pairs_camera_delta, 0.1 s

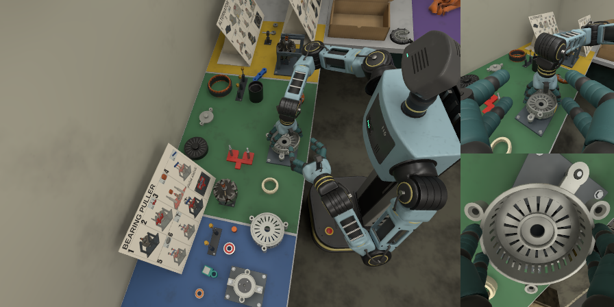R 241 -73 1278, 10 45 89, 94 -33 6, 112, tips 19 -68 129, 19 68 130, -19 68 129, -19 -68 130. L 241 -14 963, -27 -69 67, 93 -36 0, 61, tips 19 39 131, 19 -39 131, -19 -39 131, -19 39 131. Base. Camera 1198, -12 -46 -88

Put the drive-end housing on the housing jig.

R: position x=+1 y=+1 z=+0 rotation rx=-0.1 ry=-0.3 rz=-0.2 grip=-6 thumb thumb_x=-1 thumb_y=+14 thumb_z=+3 index index_x=+1 index_y=-22 index_z=+4 middle middle_x=+1 middle_y=-23 middle_z=+4 ring ring_x=+1 ring_y=+20 ring_z=+4 | L: position x=+0 y=+0 z=+0 rotation rx=+0.0 ry=-0.1 rz=+0.0 thumb thumb_x=+0 thumb_y=+0 thumb_z=+0 index index_x=+0 index_y=+0 index_z=+0 middle middle_x=+0 middle_y=+0 middle_z=+0 ring ring_x=+0 ring_y=+0 ring_z=+0 | base forward=+0 left=+0 turn_left=+0.0
